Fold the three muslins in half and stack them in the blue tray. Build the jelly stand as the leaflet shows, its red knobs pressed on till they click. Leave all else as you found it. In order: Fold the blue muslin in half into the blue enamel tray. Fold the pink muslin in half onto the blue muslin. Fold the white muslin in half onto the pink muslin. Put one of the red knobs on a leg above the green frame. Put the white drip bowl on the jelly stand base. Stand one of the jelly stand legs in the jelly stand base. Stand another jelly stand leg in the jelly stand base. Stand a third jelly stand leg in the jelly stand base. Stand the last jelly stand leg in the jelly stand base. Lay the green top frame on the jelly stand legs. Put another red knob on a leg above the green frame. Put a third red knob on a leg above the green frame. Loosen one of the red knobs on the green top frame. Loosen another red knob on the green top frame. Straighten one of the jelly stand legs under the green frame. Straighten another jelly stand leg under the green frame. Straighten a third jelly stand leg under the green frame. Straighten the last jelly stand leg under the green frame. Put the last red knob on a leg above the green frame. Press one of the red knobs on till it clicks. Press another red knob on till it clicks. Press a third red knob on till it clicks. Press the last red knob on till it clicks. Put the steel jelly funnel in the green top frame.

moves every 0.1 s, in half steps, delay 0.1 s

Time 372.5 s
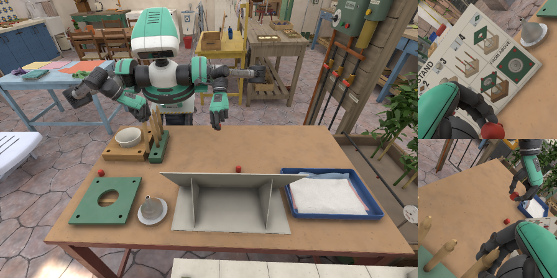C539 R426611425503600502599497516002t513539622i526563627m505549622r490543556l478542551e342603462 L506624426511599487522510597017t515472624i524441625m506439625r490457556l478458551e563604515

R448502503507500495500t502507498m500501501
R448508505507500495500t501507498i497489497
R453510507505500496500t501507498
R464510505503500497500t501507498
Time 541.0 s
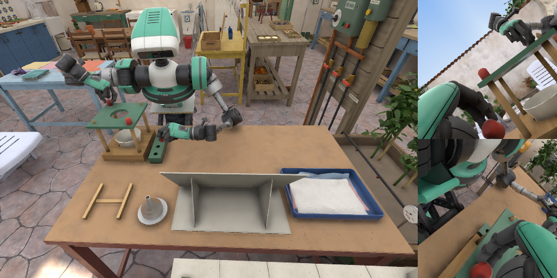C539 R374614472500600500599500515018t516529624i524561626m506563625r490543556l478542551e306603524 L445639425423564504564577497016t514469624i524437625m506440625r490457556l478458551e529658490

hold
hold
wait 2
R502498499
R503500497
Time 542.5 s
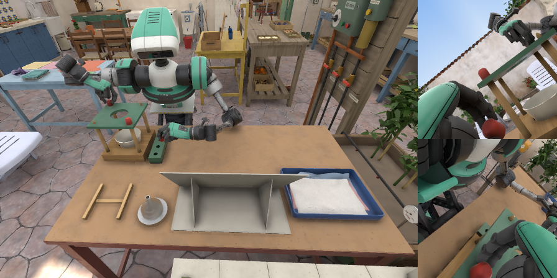C539 R374614471500600500599500515020t516527624i524561626m506563625r490543556l478542551e306603523 L445639425423564504564577497016t516469624i524437625m506440625r490457556l478458551e529658490

Rt500499500i500503500m500503500
Rt500498500i500503500m500503500
Rt500492500i500511500m500508500r500500503l500499503
Rt500492500i500512500m500509500r500499504
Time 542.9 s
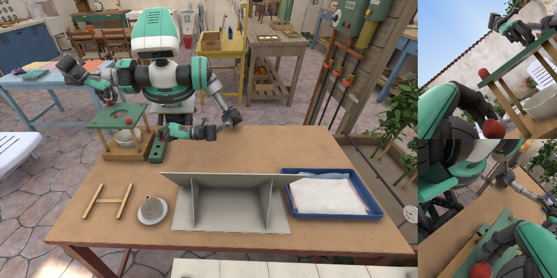C539 R374614471500600500599500515026t516525624i524565626m506567625r490543556l478542551e306603523 L445639425423564504564577497016t516469624i524437625m506440625r490457556l478458551e529658490

Ri500509499r500498507l501498506
Rt499498500l501499503
Rr500501503l501498503
Rm500501500r500500502l501499503
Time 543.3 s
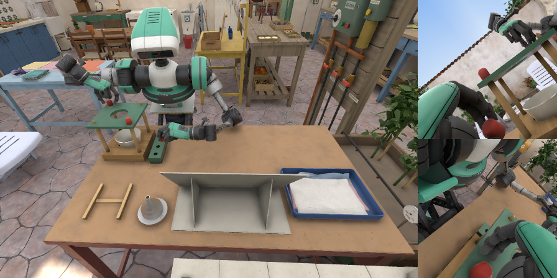C539 R374614471500600500599500515042t515518624i524576625m506575625r490541563l479539557e306603523 L445639425423564504564577497016t516469624i524437625m506440625r490457556l478458551e529658490

Rr500500502
Rr500499502
hold
hold
Rl500500501
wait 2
R500484500
R500468500
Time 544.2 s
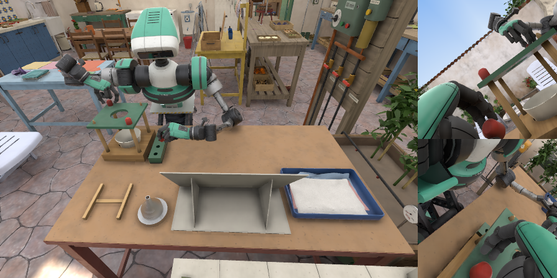C539 R374614471500600500599500515043t515518624i524576625m507576625r490540566l479539560e306603522 L445639425423564504564577497016t516469624i524437625m506440625r490457556l478458551e529658490

R500456500
R503456497
R513466484500502500500
R528478468500504500500
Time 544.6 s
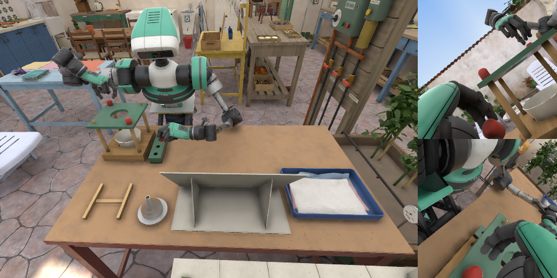C539 R375605471500600500599500515043t515518624i524576625m507576625r490540566l479539560e307600517 L445639425423564504564577497016t516469624i524437625m506440625r490457556l478458551e529658490

R548488445500506500500e516468440
R561492429500506500500e521462427
R569494422500506500500e531456419
R572498421500506500500
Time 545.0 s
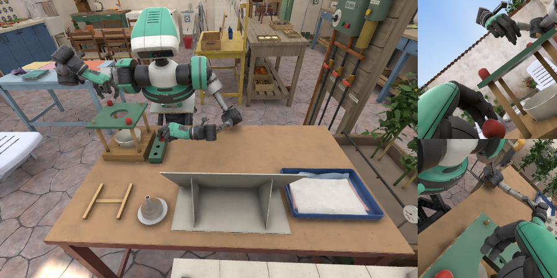C539 R383603461500600500599500512043t515518624i524576625m506576625r490540566l479539560e309595507 L445638425423564504564577497016t516469624i524437625m506440625r490457556l478458551e529657490

R570498421498508501500
R569502424498506501500
R572504425498506501500
R574506424497506499500 Lt501480493i497512496m500508497
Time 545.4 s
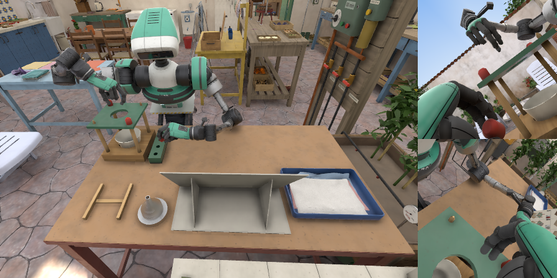C539 R398602444499600501600500508043t515518624i524576625m506576625r490540566l479539560e320587487 L445639425423564504564577497016t516469624i524437625m506440625r490457556l478458551e529658490

R569508428497508499500e552476441
R558512439
R536514460497506499500
R518520480
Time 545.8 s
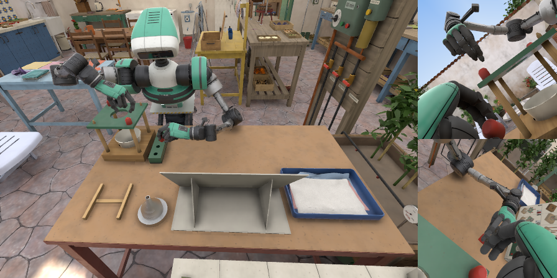C539 R411604430500600501600500504043t515518624i524576625m506576625r490540566l479539560e329584477 L445639425423564504564577497016t515469624i523436625m507440625r490457556l478458551e529658490

R504526494
R500530500
R500522500500500500500
hold
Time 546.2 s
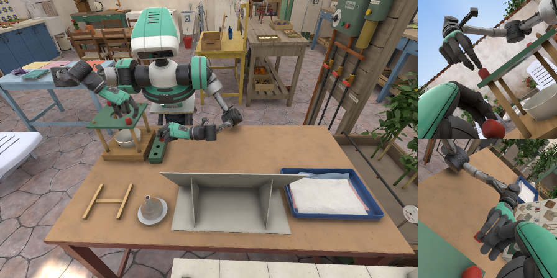C539 R413609429500600500600500502043t515518624i524576625m506576625r490540566l479539560e328586477 L445639425423564504564577497016t515469624i523436625m507440625r490457556l478458551e529658490

hold
hold
R499502503
R497506503
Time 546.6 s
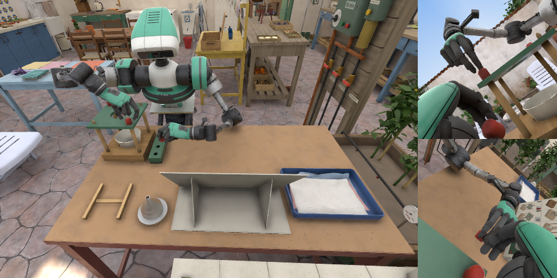C539 R413610429500600500600500502043t515518624i524576625m506576625r490540566l479539560e328586477 L445639425423564504564577497016t515469624i523436625m507440625r490457556l478458551e529658490

R497512503
R497514503
R497514503
R496510501
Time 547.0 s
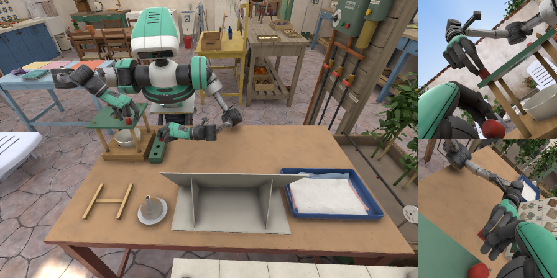C539 R412613429500600500600500502043t515518624i524576625m506576625r490540566l479539560e327587478 L445639425423564504564577497016t515469624i523436625m507440625r490457556l478458551e529658490

R498504501
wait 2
Rt500505500i500496500m500495500
hold
Rt500505500i500496500m500495500
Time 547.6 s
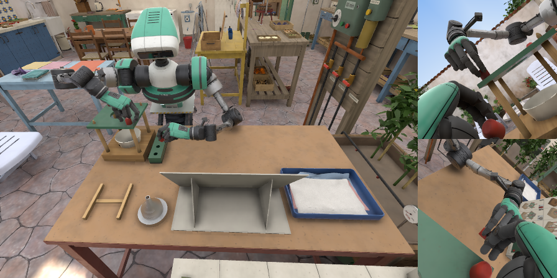C539 R412613429500600500600500502038t515520624i524574625m506573625r490540566l479539560e327588478 L445639425423564504564577497016t515469624i523436625m507440625r490457556l478458551e529658490

Rt500504500i500496500m500495500
Rt500504500i500496500m500495500
Rt500504500i500496500m500495500
Rt500505500i500496500m500495500
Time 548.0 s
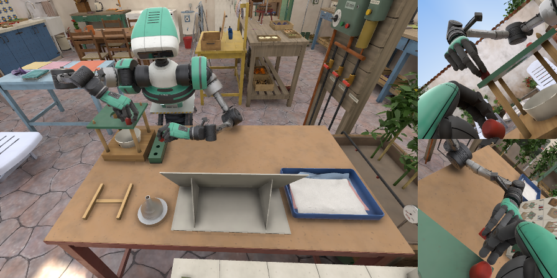C539 R412613429500600500600500502028t515525625i524569625m506567625r490540566l479539560e327588478 L445639425423564504564577497016t515469624i523436625m507440625r490457556l478458551e529658490

Rt500505500i500496500m500495500
Rt500500499i500496501m500499500
Rt500499499i500496500
Ri500495500
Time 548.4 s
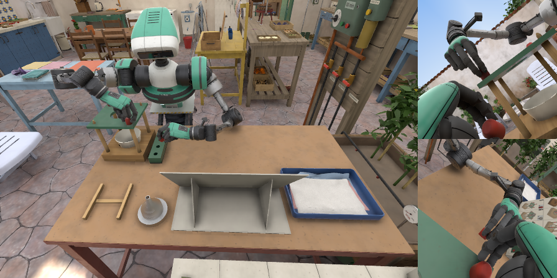C539 R412613429500600500600500502022t515527624i524564626m507564626r490540566l479539560e327588478 L445639425423564504564577497016t515469624i523436625m507440625r490457556l478458551e529658490

Ri500494499
Rt501505499i499497499m500497498
Rt501512498i499496499m500494498r500500498l501501498
Ri499496498r500500497l501500497
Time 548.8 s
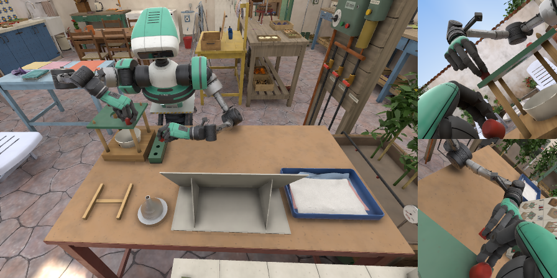C539 R412613429500600500600500502020t515527624i524561625m507563625r490540565l479539559e327588478 L445639425423564504564577497016t515469624i523436625m507440625r490457556l478458551e529658490

Rt501513497i499495498m499494498l501500497
Rt501513497i498494498r500500497l501500497
Rt501514496i498493498m499492497r500500497
Rl500500498
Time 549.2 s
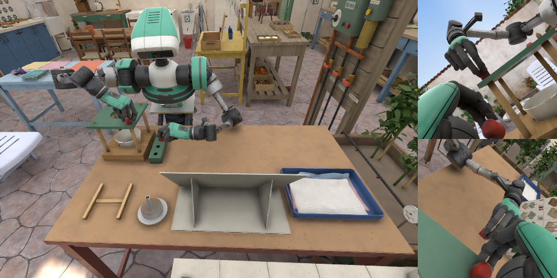C539 R412613429500600500600500502019t515528624i523561625m506563625r490540561l479539555e327588478 L445639425423564504564577497016t515469624i523436625m507440625r490457556l478458551e529658490

Rr500501497l500500498
hold
Rr500501497l500501498
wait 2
Rr500501498l500501499
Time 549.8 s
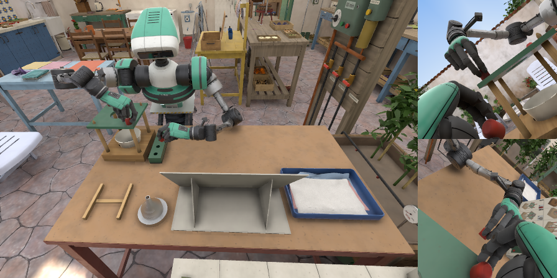C539 R412613429500600500600500502019t515528624i523561625m506563625r490542557l478541552e327588478 L445639425423564504564577497016t515469624i523436625m507440625r490457556l478458551e529658490

R500498500
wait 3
R500496500
hold
Li499511496m499509496
R501496502t501515496i499492498m500492497r499501500l500501499
Rt501518495i499491497m500491497
Rt501520494i499490497m500490496
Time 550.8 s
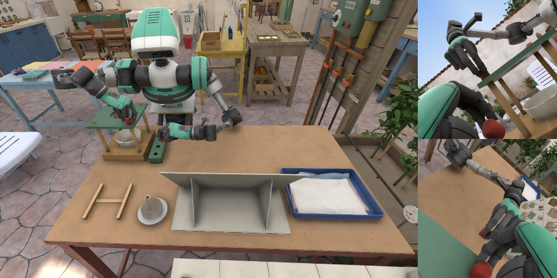C539 R412613429500600500600500502018t514528624i524561625m506563625r490543556l478542551e327588478 L445639425423564504564577497016t515469624i524436625m506440625r490457556l478458551e529658490

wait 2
R501498502t501510497i499496498m500495498
R500500500t501500500i500501500m500499500
Rt500499500m500501500
Rt500499500i500502500m500502500
Rt500498500i500502500m500502500
Rt500498500i500503500m500503500
Rt500492500i499510500m500508500r500498503l501499503
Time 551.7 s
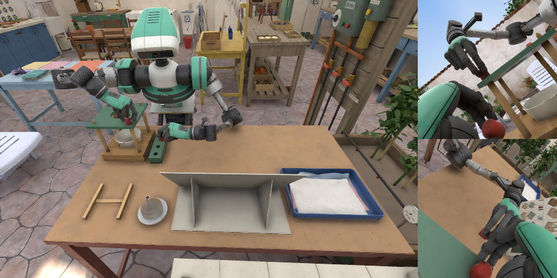C539 R412613429500600500600500502024t514526624i525563625m506565626r489543556l478542551e327588478 L445639425423564504564577497016t515469624i524436625m506440625r490457556l478458551e529658490

R501500502t500492500i499512500m500510500r501497504l500499503
Rt500495500r500500505l501498506
Rr500500504l500499503
Rt501500500r500500502
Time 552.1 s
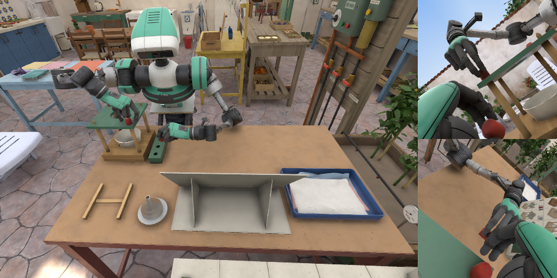C539 R412613429500600500600500502042t514518624i524575625m506575626r490541562l478540556e327588478 L445639425423564504564577497016t515469624i524436625m506440625r490457556l478458551e529658490

R498498501r500500502l500500502 L503494501499500498500
R498494501r500500502 L507488502500500494500
R500488500r500500502 L512476504499500487500
R501482502r500500502l501500502 L514466508499498481500
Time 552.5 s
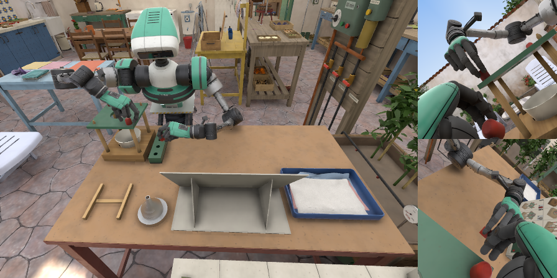C539 R412612429500600500600500502042t515518624i524575625m506576626r490541564l478540558e327587478 L446637425426567504567574497016t515469624i524436625m506440625r490457556l478458551e531656489

R501480502 L513456512498498477500
R500478500 L511448517498498473500
R500480500r500499501l500499501e506486500 L506444521499498470500
R498482501 L502442523499496470500e525440469
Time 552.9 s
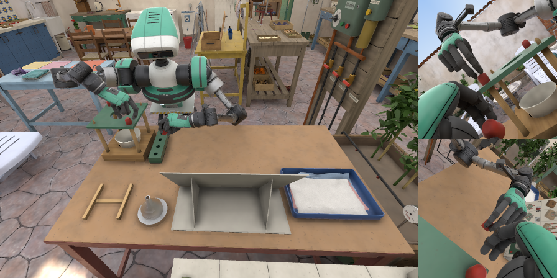C539 R412608429500600500600500502042t515518624i524575625m506576626r490541566l479539559e328586477 L449627429439580502580561498016t515469624i524436625m506440625r490457556l478458551e536647484

R496486501 L495440526499496470500
R492490501500502496500 L490438530499496470500
R485492501500502494500 L478436536499494470500
R479494502501502491500 L465432542499494470500
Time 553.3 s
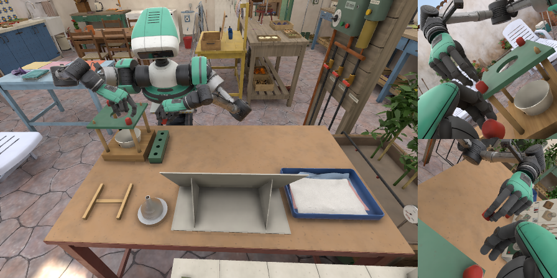C539 R410606429502600500600498501042t515518624i524575625m506576626r490540566l478539560e327585479 L448616434458591500591542500016t515469624i524436625m506440625r490457556l478458551e538635476

R475494503501502491500 L451434547499494470500
R472496504500502489500 L444442549500494472500
R470498505498502490500 L443458552501494474500
R472498504499500492500 L445474551500496477500
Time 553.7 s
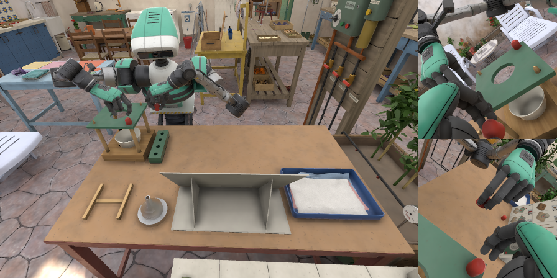C539 R405605430509600500600491500042t515518624i524575625m506576626r490540566l478539560e322588483 L438605444477597498597523504016t515469624i524436625m506440625r490457556l478458551e530621465

R475500503501500491500 L445490553499496481500
R477502502501502491500 L444498554499498487500
R475506503502502493500 L440504555500498489500
R475508503500502494500 L437506559500500489500
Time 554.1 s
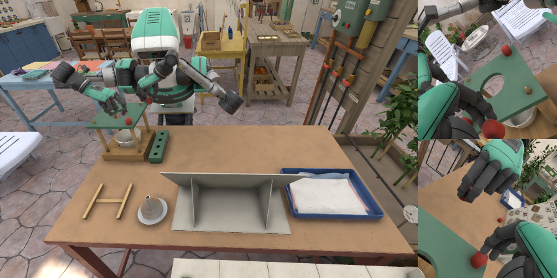C539 R400606431515599500599485499042t515518624i524575625m506576626r490540566l478539560e319591487 L427604455488599497599512506016t515469624i524436625m506440625r490457556l478458551e521613458

R475510501500500494500 L439512558498500490500
R479508502499500492500 L443516552499498492500e454472481
R484508502500500494500 L452516542500498494500e462476485
R488506502500502496500 L465514533
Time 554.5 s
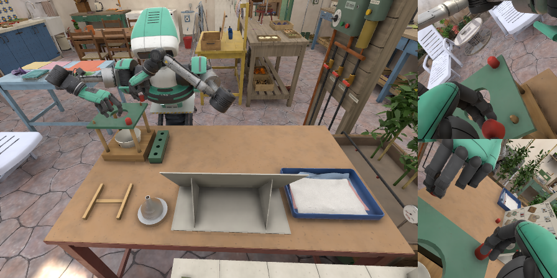C539 R396607431520598499598480499042t515518624i524575625m506576626r490540566l478539560e316594490 L416607465495600496600505507016t515469624i524436625m506440625r490457556l478458551e511607454

R492504501 L478510521499500498500
hold
hold
hold
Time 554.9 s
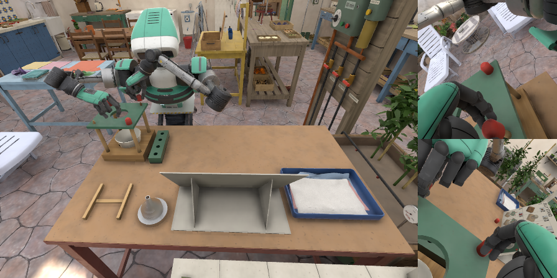C539 R395608431521598499598479498042t515518624i524575625m506576626r490540566l478539560e315595491 L413608468496600496600504507016t515469624i524436625m506440625r490457556l478458551e509606453

hold
R500502500t500503500i500497500m500496499 L500502500
R500504500t500505500i500495500m500494499 L500504500
R500508500i500495500 L499506503497500499500
R500510500t500504500i500495500m501495500e499496503 L499508503
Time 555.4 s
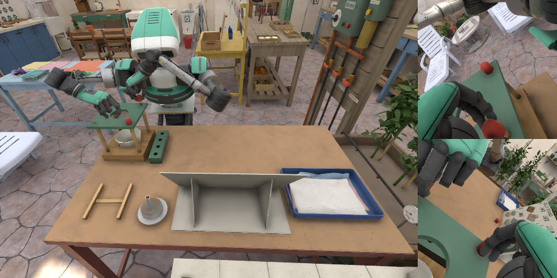C539 R395609431521598500598479498035t515522624i524572625m506571625r490540566l478539560e315595491 L413609468496600496600504507016t515469624i524436625m506440625r490457556l478458551e509607453

R501512502t500504500i500495500m501496500 L499510503497500499500
R501512502i500495500m500496500 L501512502498500501500
R501516502t500504500i500495500m500495500 L501514502
R500514500t500504500i500495500 L500514500498500501500
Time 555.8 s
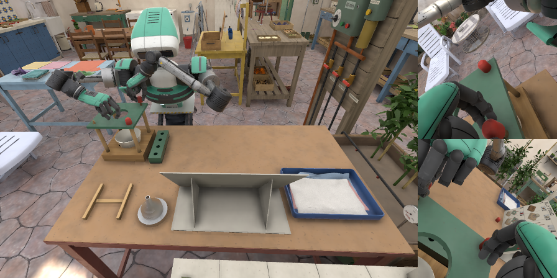C539 R395611431521598499598479498026t515526624i524566625m507567625r490540566l478539560e315595492 L413611468496600494600504507016t515469624i524436625m506440625r490457556l478458551e509607453

R500512500t500504500i500495500m500496500 L500514500
R500510500t500504500i500495500m500495500 L501512502
R500508500t500504500i500495500 L501510502
Rt499504500i500494500m500495500 L500508500
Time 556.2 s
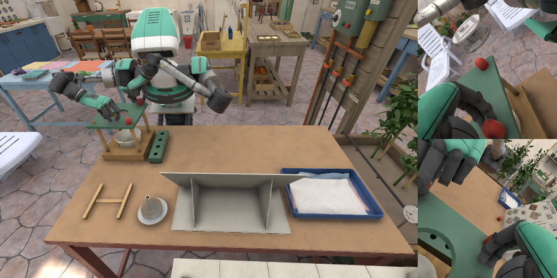C539 R395614431521598500598479498016t516530624i524560626m506561625r490540566l478539560e315596492 L413614468496600494600504507016t515469624i524436625m506440625r490457556l478458551e510609454

R500502500t499504500i500494500m500495500
Rt500505500i500494500m500495500
Rt500505500i500495500m500495500
Rt500505500m500495500
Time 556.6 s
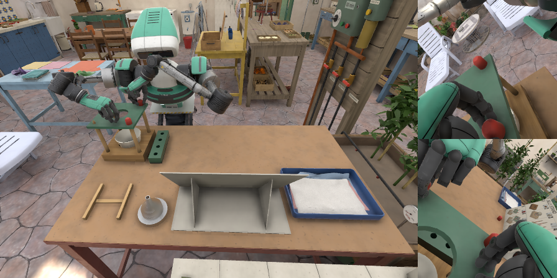C539 R395614431521598500598479498002t515536624i524553626m506554625r490540566l478539560e315596493 L413615468496600494600504507016t515469624i524436625m506440625r490457556l478458551e510610454

Rt500505500m500497500
Rt500505500 Lt501490497i499506498m500505498
Rt500505499i499498499m500497499l501500499 Lt499500500i500501500m500501500
Rt501509497i498495498m499495498r500500498l501501498 Lt500501500i500499500m500499500
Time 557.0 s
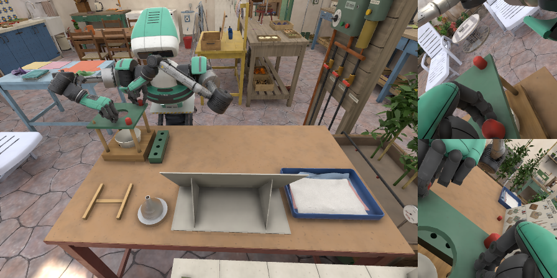C539 R395614431521598500598479498000t515541625i524551626m507551626r490540566l478539560e315596493 L413615468496600494600504507017t515469624i524436625m506440625r490457556l478458551e510610454

Rt500503499i499498499m500498499r500500497l501500497 Lt500501500i500498500m500498500
Rr500500497l500500498 Lt500501500i500498500m500498500
Rr500501498l500501498 Lt500502500i500497500m500497500
Rl500501499 Lt500508500i500491501m500490500r500500503l500501503
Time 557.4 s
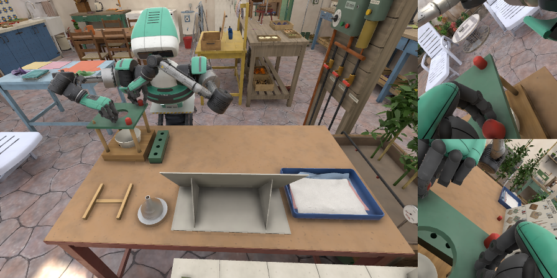C539 R395614431521598500598479498000t515541625i523550625m507550625r490540563l479539557e315596493 L413615468496600494600504507021t515472625i524434625m506437625r490457556l478458551e510610454

Rm499498499 Lt500510500i500490501m500488500r500501503
Rr500500499 Li500493500r500502507l501502506
Li500499500r500501504
Rt501504498 Lr500500504l500500503
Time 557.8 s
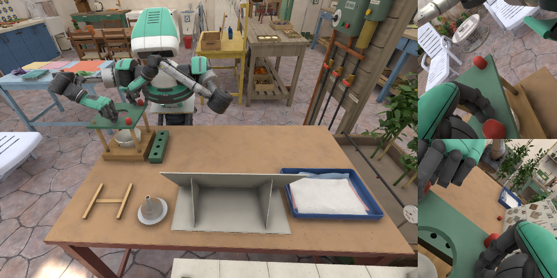C539 R395614431521598500598479498000t515541625i523550625m506550625r490541562l479540556e315596493 L413615468496600494600504507041t515481625i524424625m506425625r490459561l479460556e510610454

Rl500500499 Lr500500502l500500502
Lr500500502l500500502
Lr500500502
Rr500501499 Li500499500
Lr500501501
Lr500501501
hold
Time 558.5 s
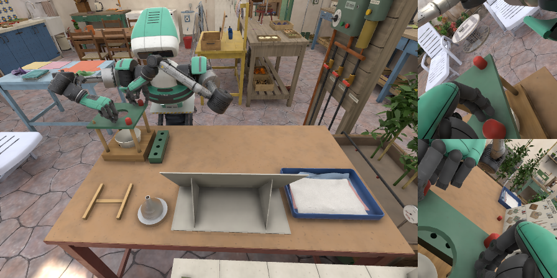C539 R395614431521598500598479498000t515541624i523550625m506550625r490542561l478540555e315596493 L413615468496600494600504507042t515482625i524424626m506425625r490460566l478461559e510610454

hold
L500484500
L502470499
L500462496500502500500
L501466485503502501500
L504472454503504503500
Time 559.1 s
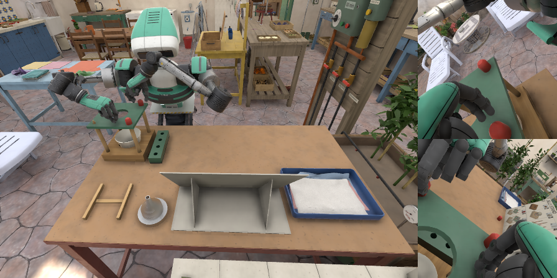C539 R395614431521598499598479498000t515541624i523550625m506550625r490542561l478540555e315596493 L413609468496600494600504506042t515482625i524424626m506425625r490460566l478461559e509607453

L506480421506506504500
L505488402506506504500
L502494399504506505500
L498502405502506506500
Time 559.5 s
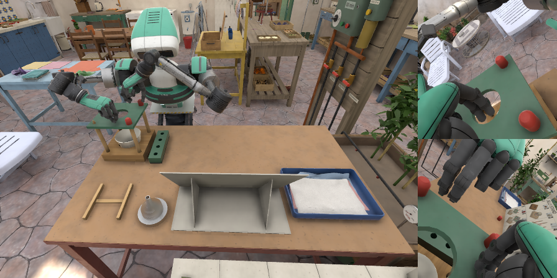C539 R395614431521598499598479498000t515541624i523550625m506550625r490542561l478540555e315596493 L414606455494600498600507503042t515482625i524424626m506425625r490460566l478461559e509608453

L496506412501504504500
L494510423501504504500
L491512433
L491512448499502503500m500498500
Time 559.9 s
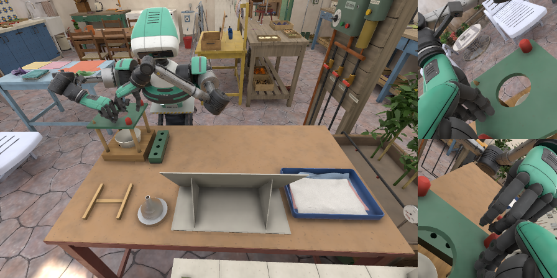C539 R395614430521598500598479498000t515541624i523550625m506550625r490542561l478540555e314596493 L412607435490600500600510499041t515482625i524424626m506427625r490460566l478461559e505611453

L492510462
L494508474m498496500
L495506482502494499500m497495500
L498504488m496495500
